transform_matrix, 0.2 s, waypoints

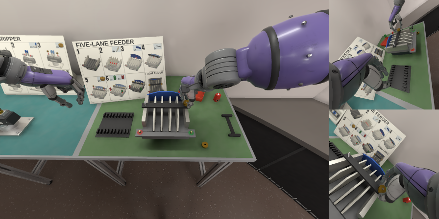R 496 -86 154, 0 -1 -100, 97 26 -1, 29, tips 15 25 124, 24 69 126, 6 68 125, -10 41 60. L 450 305 197, 0 0 -100, -64 77 0, 16, tips 15 -32 124, 24 -62 125, 6 -62 125, -10 -41 65. Base. Head 0 50. Camera 158 0 504, 64 0 -76, 0 -100 0
right matrix: -0.258 0.966 -0.004 0.496 0.966 0.258 -0.014 -0.086 -0.012 -0.007 -1.000 0.154; gripper: 0.029; thumb: 0.015 0.025 0.124; index: 0.024 0.069 0.126; middle: 0.006 0.068 0.125; ring: -0.010 0.041 0.060
left matrix: -0.768 -0.641 0.000 0.450 -0.641 0.768 -0.003 0.305 0.002 -0.002 -1.000 0.197; gripper: 0.016; thumb: 0.015 -0.032 0.124; index: 0.024 -0.062 0.125; middle: 0.006 -0.062 0.125; ring: -0.010 -0.041 0.065
base: 0.000 0.000 0.000
head: -0.001 0.870

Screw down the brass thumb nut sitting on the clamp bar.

right matrix: -0.552 0.834 -0.002 0.497 0.834 0.552 -0.001 -0.087 0.000 -0.002 -1.000 0.154; gripper: 0.028; index: 0.023 0.069 0.125; middle: 0.007 0.069 0.125; ring: -0.010 0.040 0.065
left matrix: -0.768 -0.641 0.000 0.450 -0.641 0.768 -0.002 0.305 0.001 -0.002 -1.000 0.197; thumb: 0.015 -0.031 0.124; index: 0.024 -0.063 0.125
